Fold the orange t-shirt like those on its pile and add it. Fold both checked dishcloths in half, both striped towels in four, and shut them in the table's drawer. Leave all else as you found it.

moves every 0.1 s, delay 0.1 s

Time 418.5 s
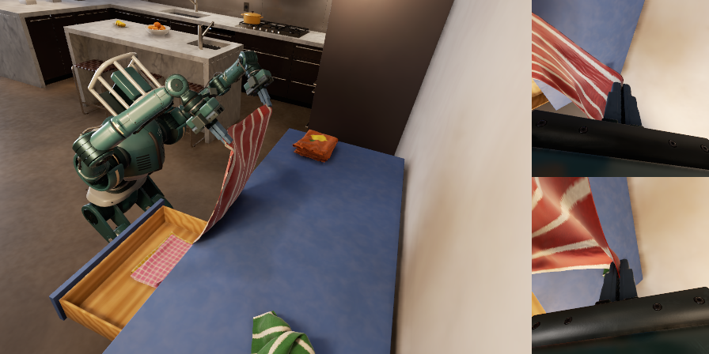C534 R489615463572567480562426475002e392621449 L520615538542559431562426474002e465628625

R519520493 L519520494
R518521493 L519520493
R518521493 L519521493
R519521493 L519521493
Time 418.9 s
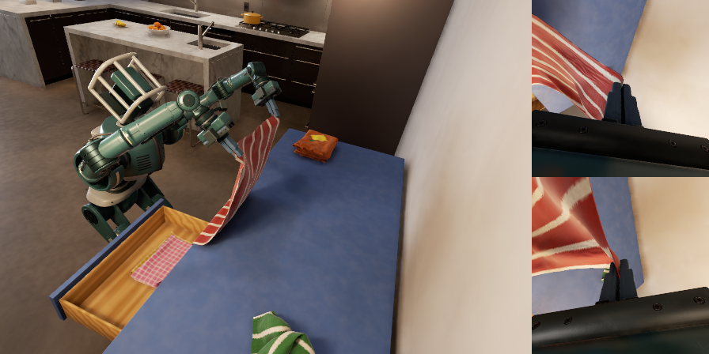C534 R498624459572567480562426475002e397625448 L529624534542559431562426475002e468632623

R520520493 L519520493
R520519493500500499500 L519520493500500499500
R519519492 L520519493
R518518493500500499500e508506502 L519517493499500499500
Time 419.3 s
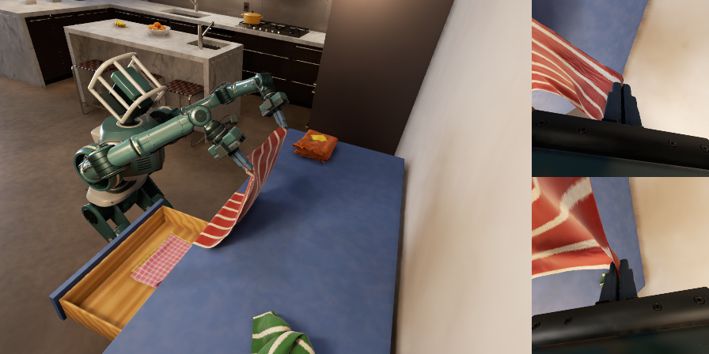C534 R506633456572566480562425475002e401629447 L537633531543559431562425475002e472637619

R518516493 L517516494
R516514494499500498500 L516514495500499499500
R514513495 L514513495500500498500
R512511495 L512511495
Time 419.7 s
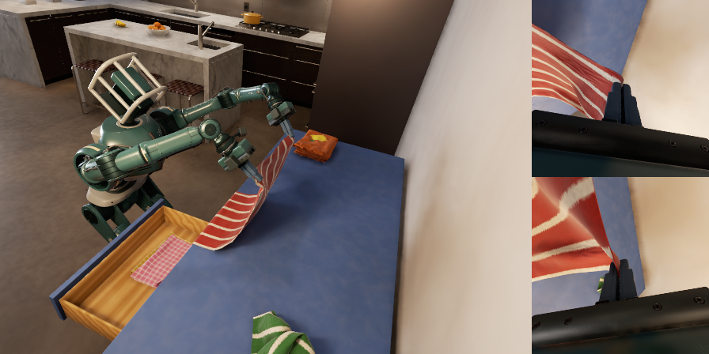C534 R514640452573565480560424475002e405633448 L545640528544558431561425475002e475641615

R511509496 L511510496
R509508497 L509507497
R507506497500501499500 L507506497
L504503498
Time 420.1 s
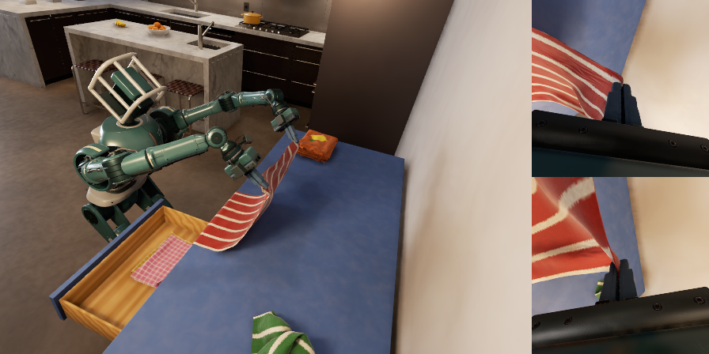C534 R519644450574565479560424476002e409635449 L550644525544557431560424475002e476643612

R501501500500500500500
hold
hold
hold
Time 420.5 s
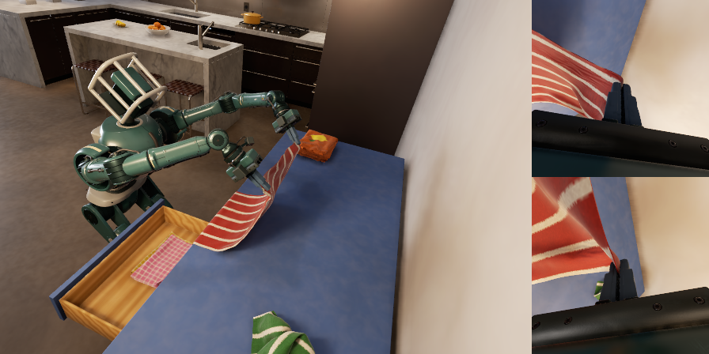C534 R520645450574564479559423475002e409636449 L551645525544557431560424475002e477644611

hold
hold
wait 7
R500496499500500499500 L500496499500500499500
R500490497 L500490497499500498500
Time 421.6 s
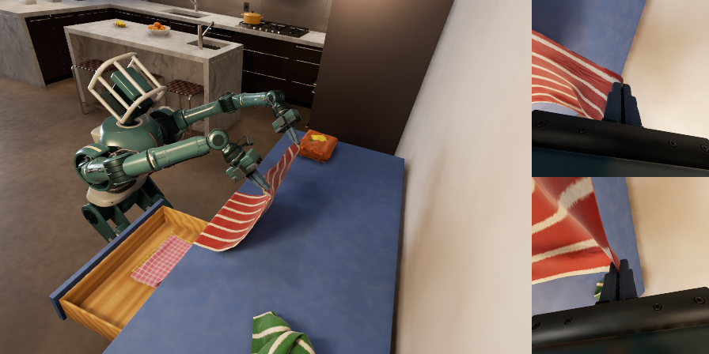C534 R520645450574564479559423475002e409636449 L551645525544557431560424475002e477644611

R500485495499500498500 L500485496499500498500
R501482495498500497500 L501482495499500497500
R501481494499500497500 L501481494499500497500
R501480494499500497500 L501480494499499497500
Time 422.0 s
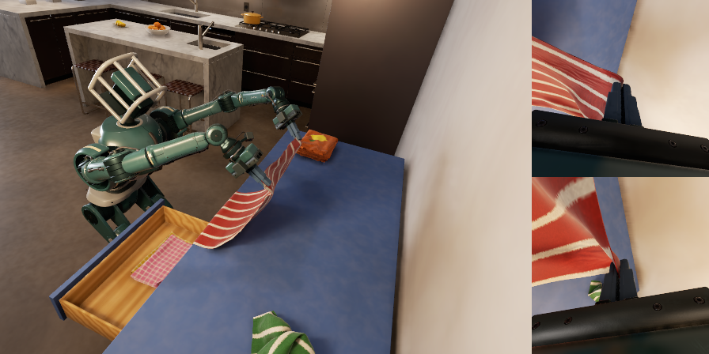C534 R520638448576561478557421477002e409634450 L551638523547554430556421477002e476641608

R501481494499500496500 L501480494499500497500
R501482495499500496500 L501481495498500496500
R500485495499500497500 L501485495
R500488497 L501489497499500498500
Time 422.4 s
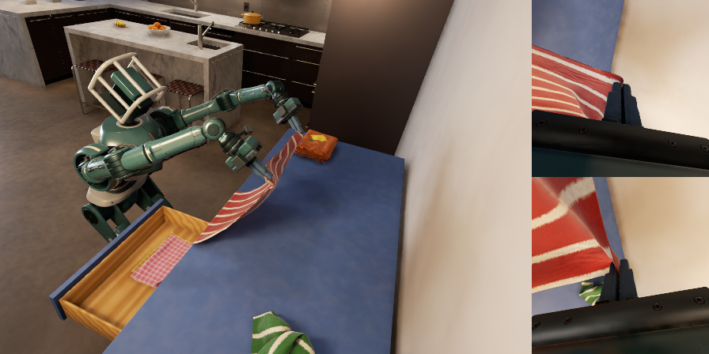C534 R521630445579557477552418478002e409633451 L551630521549550429553418479002e475638604

L500494498
R501498500
hold
hold
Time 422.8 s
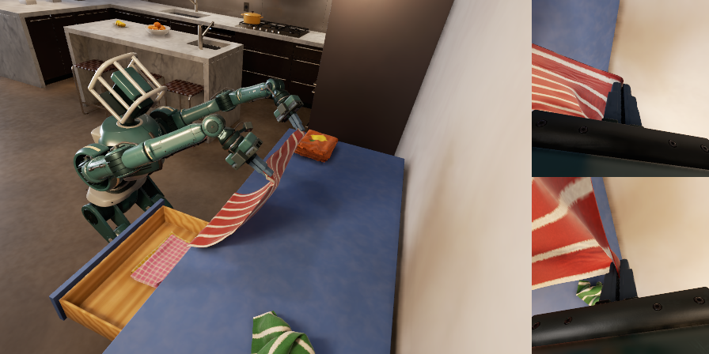C534 R521628445580556477552417478002e410632453 L551628520550549428552417479002e474637602

hold
hold
L500500500
R500501499
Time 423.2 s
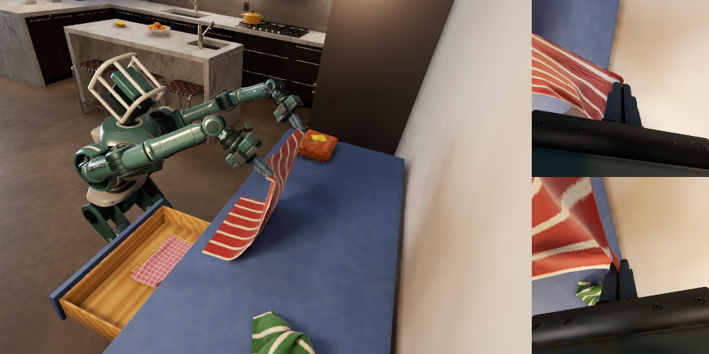C534 R521628445580556477552417478002e410632453 L551628520550549428552417479002e474637602

hold
hold
hold
hold
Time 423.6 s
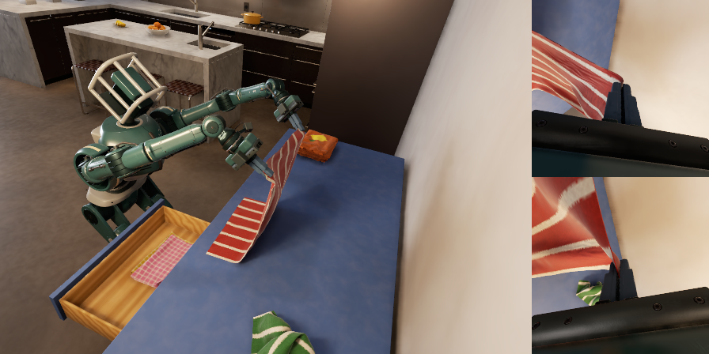C534 R521628445580556477552417478002e410632453 L551628520550549428552417479002e474637602

hold
hold
hold
hold
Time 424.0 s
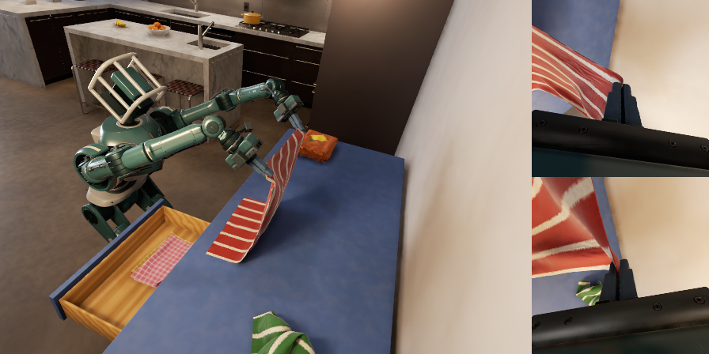C534 R521628445580556477552417478002e410632453 L551628520550549428552417479002e474637602

hold
hold
hold
hold
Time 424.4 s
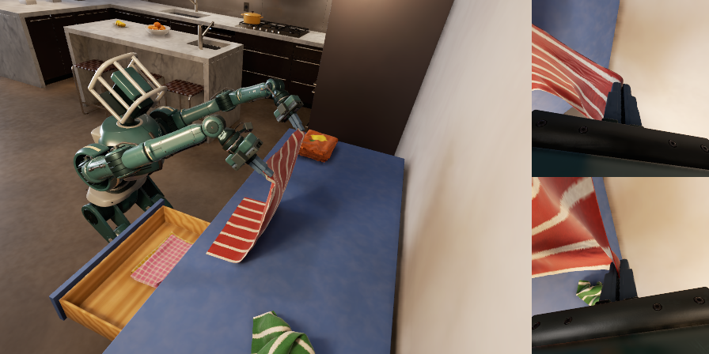C534 R521628445580556477552417478002e410632453 L551628520550549428552417479002e474637602

hold
hold
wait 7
R502502498499500499500 L502503498
R504506496499500498500 L505506497500500499500
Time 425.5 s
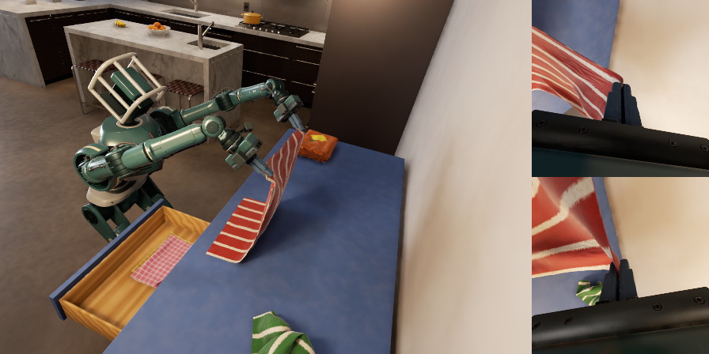C534 R521628445580556477552417478002e410632453 L551628520550549428552417479002e474637602

R506509493499500498500 L507509495499500498500
R506510492499500498500 L507510494499500497500
R507511492499500497500 L508511494499500497500
R508512491499500497500 L509513494499500497500
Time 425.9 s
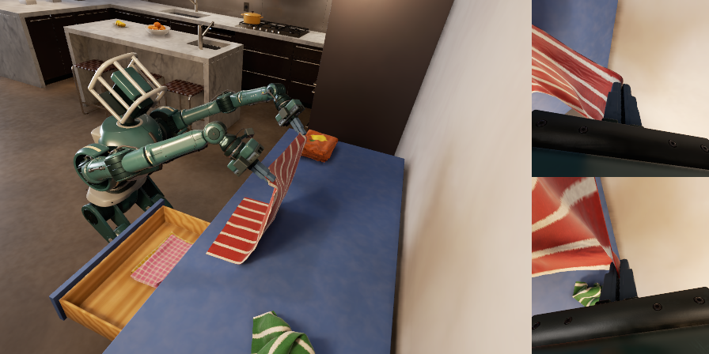C534 R523631442581553476550416480002e410634451 L554631518551547428549415480002e475640601

R509514490499500497500 L510515493499500496500
R509516489499500496500 L511517492498500496500
R509518488498500495500 L511519491498500496500
R509520487498500495500 L511520491498499495500
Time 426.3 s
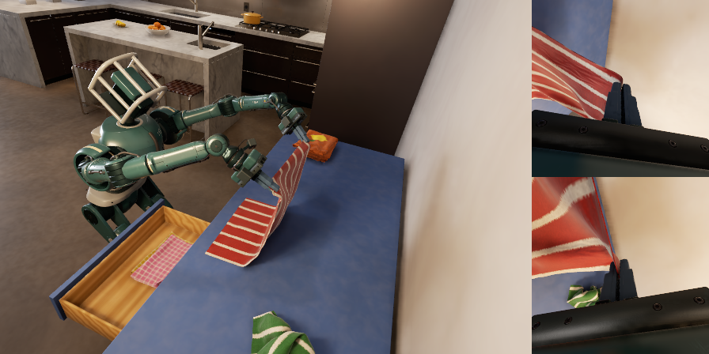C534 R527637438584549475545413481002e410638448 L558638514553543427545413482002e477644600

R509522486498500496500 L512522491499499495500
R510523486498500496500 L513524491499500495500
R510524485499501495500 L512524490498500495500
R509525484499501495500 L512525490498500496500
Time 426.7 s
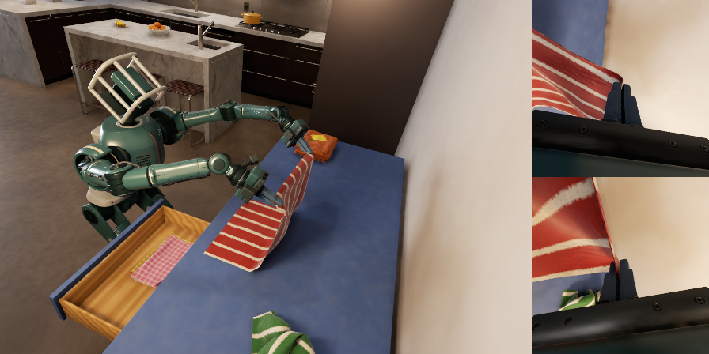C534 R531647432587542474540410484002e410644444 L563648509556537426539409484002e479650599

R507524485498500496500 L509525492498500496500
R504524487498500496500 L506524494499499496500
R498523491500500499500 L500523499500499499500
R492522494501501502500e493503492 L494522503501499503500e500500512
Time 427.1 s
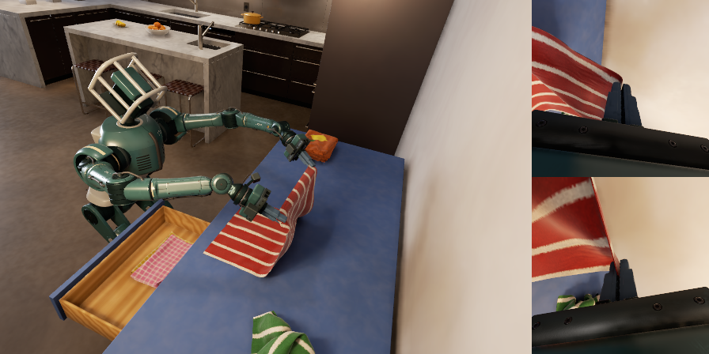C534 R534658427589536473534407487002e410650441 L566659504558532425533407486002e481657597

R484522499502501504500 L486521507502499505500
R478521502502501506500 L480521511503499507500
R475520504502500508500 L478519512503499507500
R474518505503500508500 L478518513503499507500
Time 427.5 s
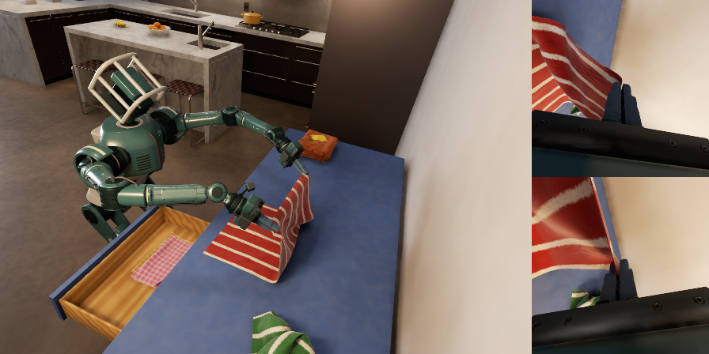C534 R529668428587541474538409484002e405651437 L560668506556537426539409484002e481656604

R473516506503501507500 L477516513503500507500
R472514506502501506500 L476515514503500507500
R472513506502501506500 L476513514502499506500
R472513507502501507500 L476513514502499506500
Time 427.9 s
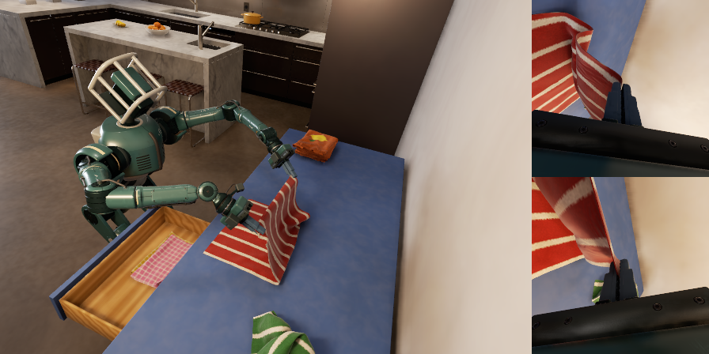C534 R518675432583551476547414481002e398651432 L549675510551545427548414480002e480653613

R473513507502500507500 L476513514503499507500
R474514507503500507500e484497493 L477514513503499507500
R475515505503501506500 L479515512503498505500
R477516505502501505500 L480517512504498504500
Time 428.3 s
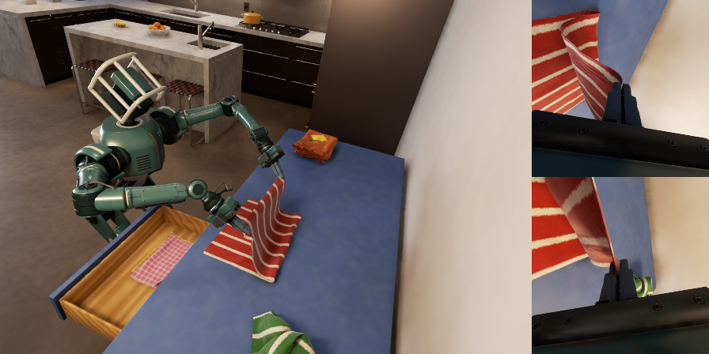C534 R507681436578559478555419478002e391651429 L538681515547552429555420478002e478651621

R478519505501501505500 L482518511504498504500
R480519504501501505500 L484519510503497504500
R482518503501500505500 L485519510503497504500e497497506
R484518503501500504500 L487518509503498503500e497497505
